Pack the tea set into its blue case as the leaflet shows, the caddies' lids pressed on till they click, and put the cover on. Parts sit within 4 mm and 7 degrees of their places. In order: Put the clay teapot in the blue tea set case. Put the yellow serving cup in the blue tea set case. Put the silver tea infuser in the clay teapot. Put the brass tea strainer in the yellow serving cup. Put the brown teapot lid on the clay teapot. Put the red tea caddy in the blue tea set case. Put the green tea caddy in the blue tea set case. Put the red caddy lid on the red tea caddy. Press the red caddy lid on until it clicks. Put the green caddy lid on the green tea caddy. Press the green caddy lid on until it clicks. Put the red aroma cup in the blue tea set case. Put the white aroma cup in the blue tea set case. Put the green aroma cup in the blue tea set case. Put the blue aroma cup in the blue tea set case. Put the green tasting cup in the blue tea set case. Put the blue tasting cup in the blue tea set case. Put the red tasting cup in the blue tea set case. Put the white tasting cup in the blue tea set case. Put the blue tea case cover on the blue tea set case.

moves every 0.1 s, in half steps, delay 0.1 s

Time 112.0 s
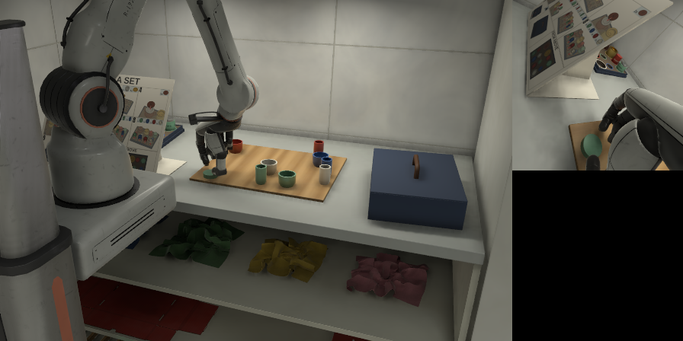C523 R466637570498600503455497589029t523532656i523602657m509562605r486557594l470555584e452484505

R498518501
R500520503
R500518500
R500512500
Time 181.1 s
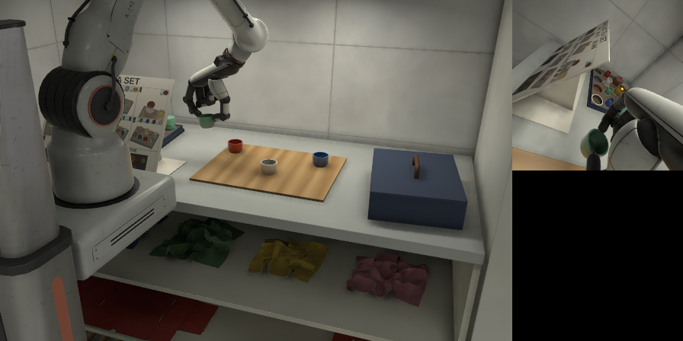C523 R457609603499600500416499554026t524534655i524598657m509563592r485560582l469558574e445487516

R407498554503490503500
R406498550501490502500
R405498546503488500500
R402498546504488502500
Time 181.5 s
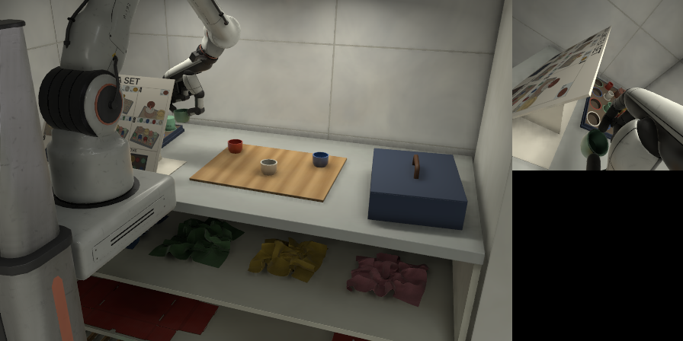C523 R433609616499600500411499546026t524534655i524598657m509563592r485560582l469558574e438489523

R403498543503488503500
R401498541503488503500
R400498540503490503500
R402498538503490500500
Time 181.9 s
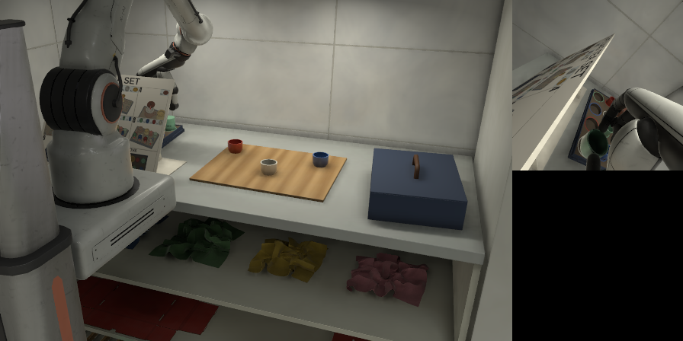C523 R414609625498600500408498538026t524534655i524598657m509563592r485560582l469558574e430493530

R402498536503490500500
R400498537503490503500
R403500537503492503500
R403502537503492503500
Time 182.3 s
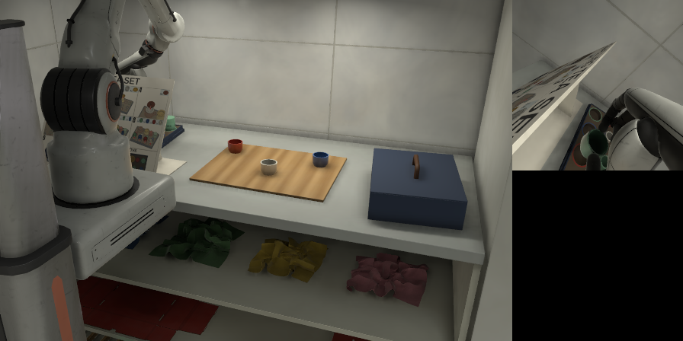C523 R392609633498600500405498531026t524534655i524598657m509563592r485560582l469558574e421499537

R402504538503492500500
R406512540503492500500
R407520542503494503500
R420538539503494503500
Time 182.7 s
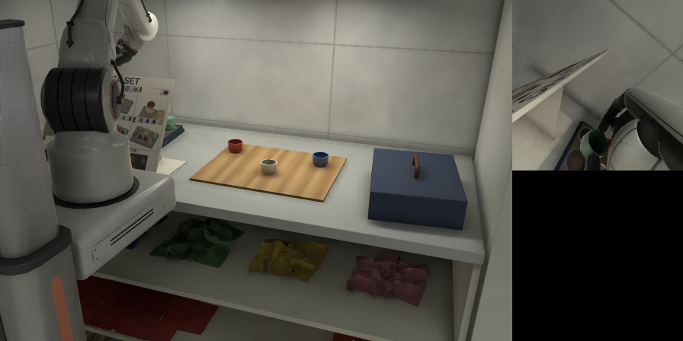C523 R368612644498600499403499525026t524534655i524598657m509563592r485560582l469558574e412511545

R435556534504494502500
R464568520
R490566506
R503550500
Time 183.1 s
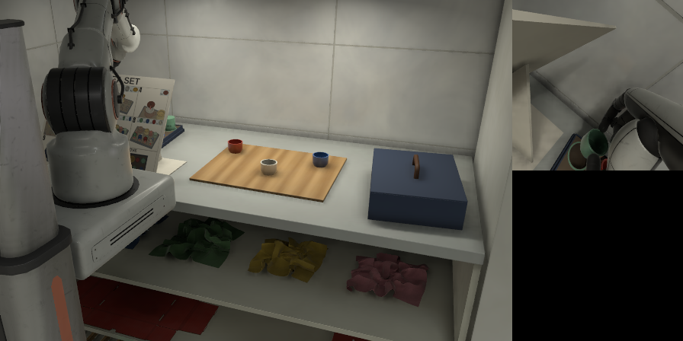C523 R359624648499600499402499522026t524534655i524598657m509563592r485560582l469558574e407524551

R504536499
R504516499
R503504497501500502500
hold
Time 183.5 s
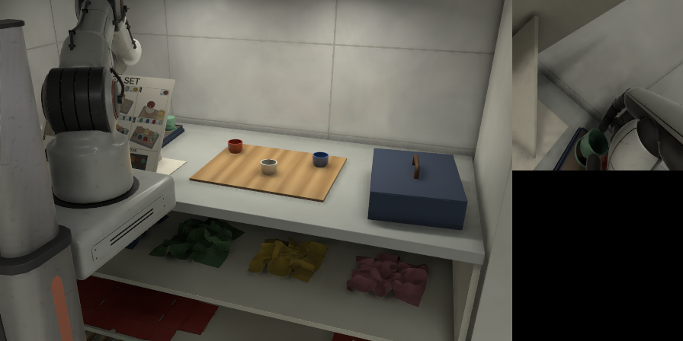C523 R359631649498600500403498522026t524534655i524598657m509563592r485560582l469558574e407526552

hold
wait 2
R503498497
R505496496
hold
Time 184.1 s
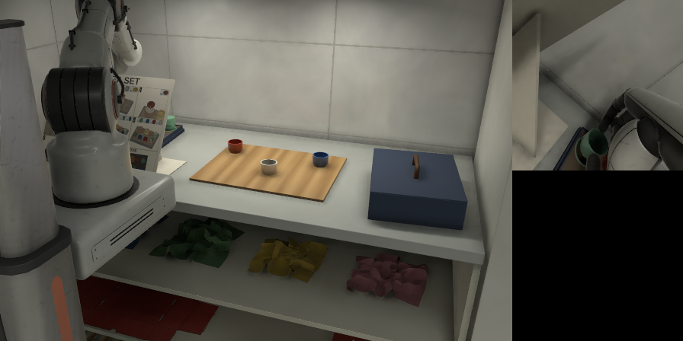C523 R359631648497600501403497522026t524534655i524598657m509563592r485560582l469558574e408526552

hold
R500498497
hold
R500500500
R500504503
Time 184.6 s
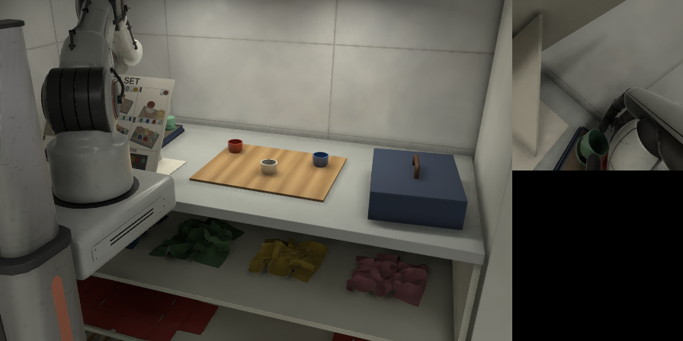C523 R359631649497600501403497522026t524534655i524598657m509563592r485560582l469558574e408526552

R500512503
R500516500
R500518497
R500518497
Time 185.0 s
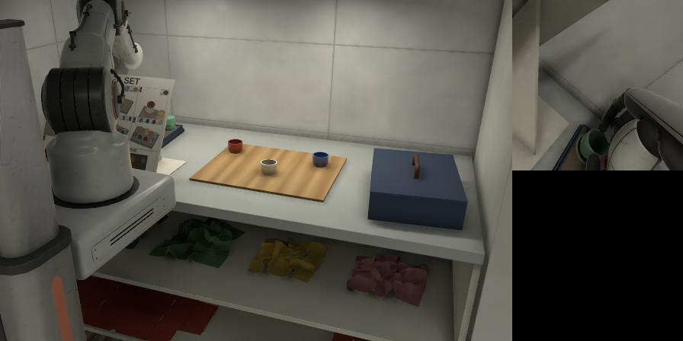C523 R359636649497600500403497522026t524534655i524598657m509563592r485560582l469558574e407529553

R502514499t501504500i501494498m500500499r500501499
R502508499
Rt500502500i500497499
R500500497t500501499i500501500m500500501r500499500
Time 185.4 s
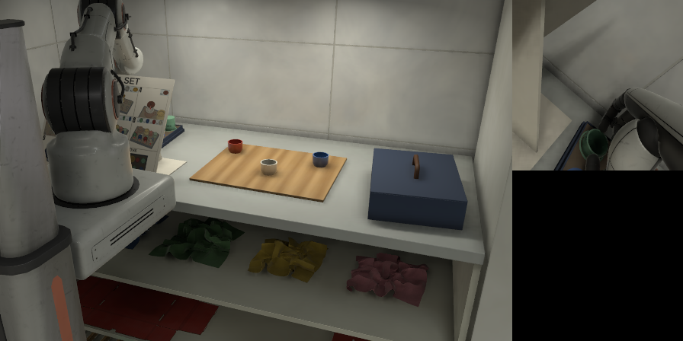C523 R359637649497600501403497522027t524532655i524597656m509563591r486560582l469558574e407530553

Rt500500499i500502500
Rt500499499i500502500
Rt499498500i499503500
Rt498498502i499503501
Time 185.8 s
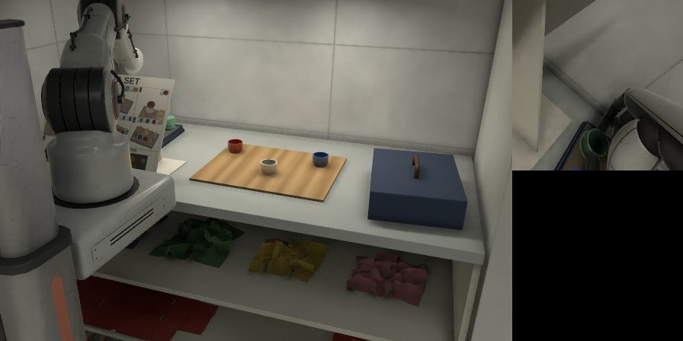C523 R359638649497600501403497522030t523531655i523601656m509563592r486559582l469558574e407530553

Rt498497505i499503503
hold
Rt500499501i500502502
Rt499500499
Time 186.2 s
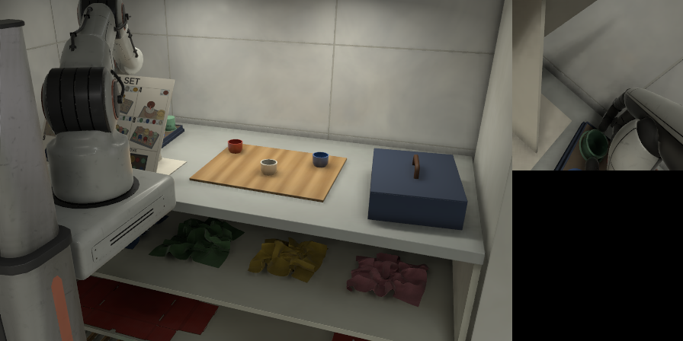C523 R359637649497600501403497522033t522529659i523602659m509563592r486559582l469558574e407530553

Ri500502501
Rt501500500
hold
R502492496i500503501
R502474496
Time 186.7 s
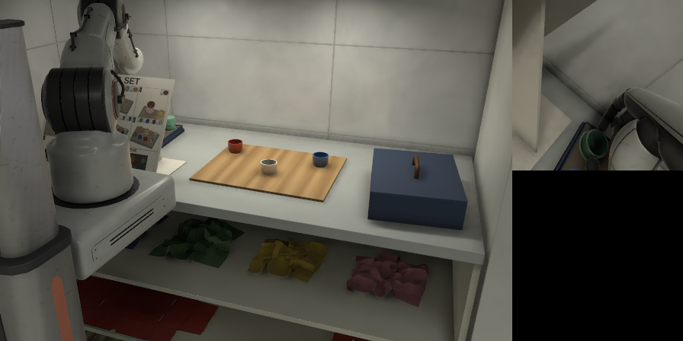C523 R359637649497600501403497522034t523529658i523604660m509563592r486559582l469558574e407530553

R500450497i500501501m500499502r500500502l500499502
R500428497t500501500m500499507r500499506
R510416494t498499503i499500503m500500508l501497504
R531412490500502500500m500500508r500500505l502497505
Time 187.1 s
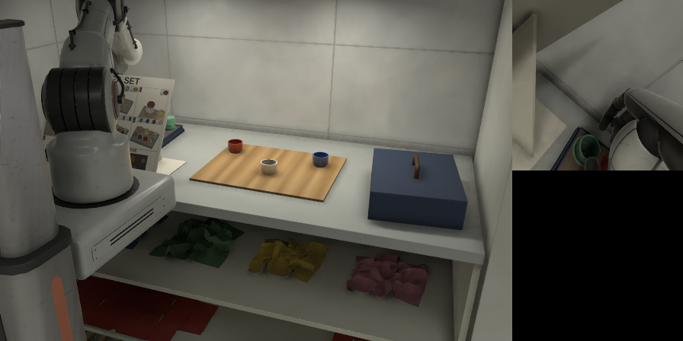C523 R359626649497600501403497522033t523529658i523605661m509562597r486558586l469557576e408522550

R557424481500504500500t499499502i499500502m500499506r500501504
R582448473497504500500t500500501m500499504r500500503
R598470467497506500500r500500503l500500502
R602486466497506500500m500500501l500500502
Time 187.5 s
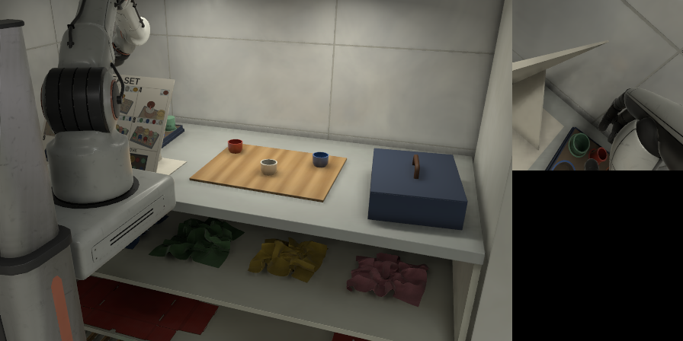C523 R373612645497600502403497525034t522528661i522605663m509562605r486559591l470554581e415509544

R604490465497506500500r500499502
R605494466499506498500l500501502
R607498465499508498500r500499501
R602500466497508500500
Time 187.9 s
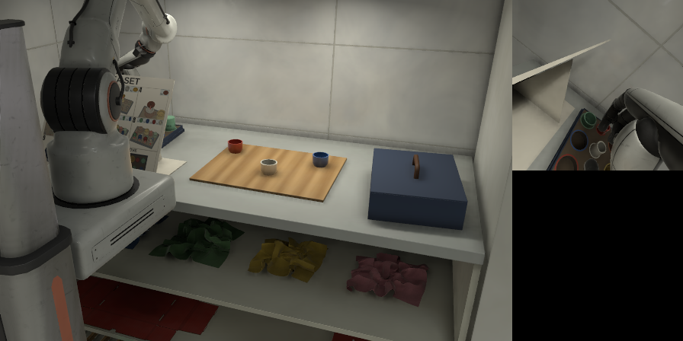C523 R395610638497600502405496530034t522528662i522605663m509562605r486558593l470555583e425501538

R605500466496508498500
R605498466497508497500
R604500465499508498500
R607500465499508498500
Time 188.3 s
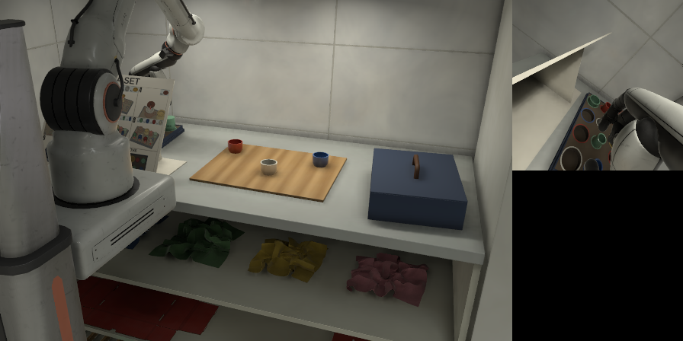C523 R417610631497600502407496536034t521528662i522605663m509562605r486557593l470555584e434497533

R605500466499508498500
R605500466497510500500
R604500465497510500500
R602500466499510498500
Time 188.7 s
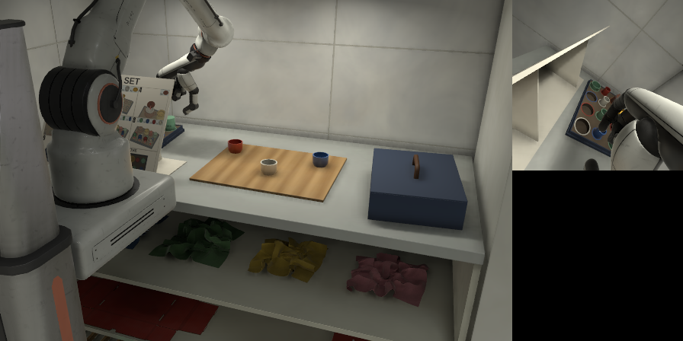C523 R439610624496600502410496543034t521528662i522605663m509562605r486557593l470555584e443496529

R604498465499510498500
R605498466499510498500
R605498466499510498500
R602500466497508497500
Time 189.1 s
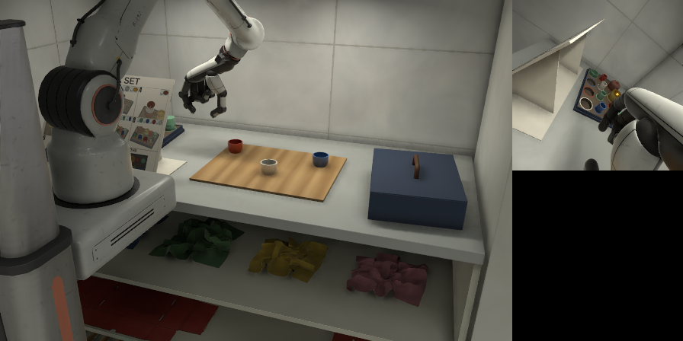C523 R465610616497600502414496550034t521528662i522605663m509562605r486557593l470555584e452497525

R602500466499508498500
R601500468499510498500
R602500466499510498500
R602500466499508498500
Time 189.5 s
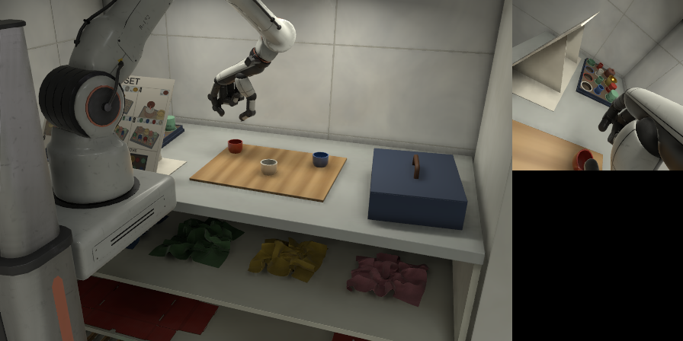C523 R487610609497600502417496556034t521528662i522605663m509562605r486557593l470555584e461500522

R599502466499508498500
R601502468499510498500
R601504468499508498500
R601508468499508498500
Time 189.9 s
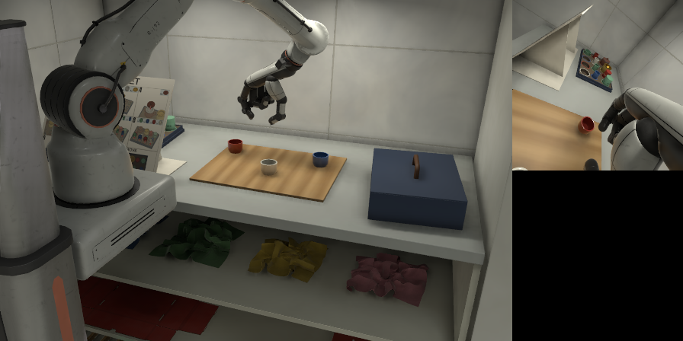C523 R507611603497600502421496561034t521528662i522605663m509562605r486557593l470555584e472507520

R598512467499508498500
R596516469500506497500
R596526469500506497500
R589536469500506497500
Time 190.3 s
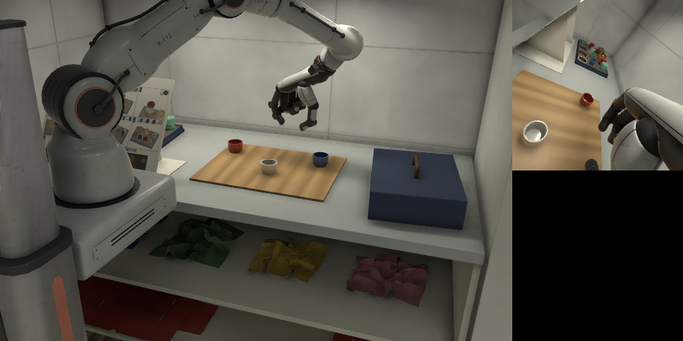C523 R529614596497600502424496565034t521528662i522605663m509562605r486557593l470555584e483519518

R576544475500506497500
R555550482
R531548490499502498500
R512538495
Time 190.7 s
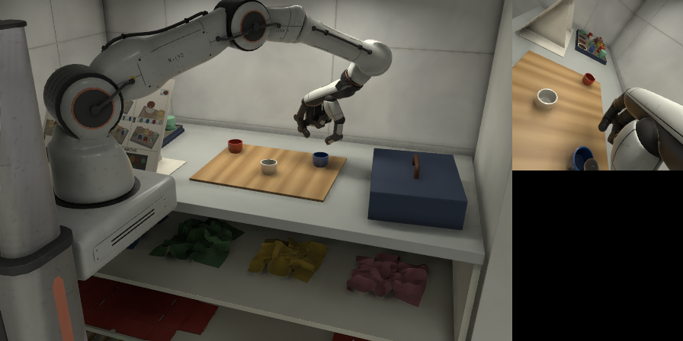C523 R544624591497600502426496567034t521528662i522605663m509562605r486557593l470555584e491535517

R503522500500502497500
R498508501
hold
hold
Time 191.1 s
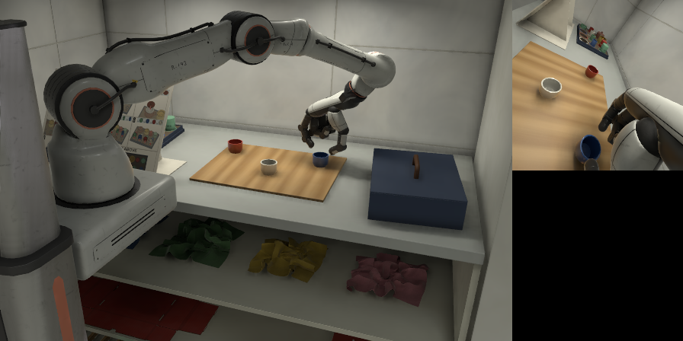C523 R545629591497600502427497568034t521528662i522605663m509562605r486557593l470555584e491536517

hold
hold
hold
R494498500
hold
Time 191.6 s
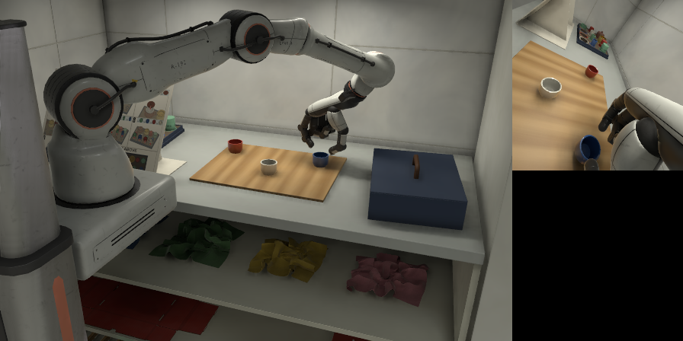C523 R545629591498600502427497568034t521528662i522605663m509562605r486557593l470555584e491536517

hold
hold
R499506498
R500516500
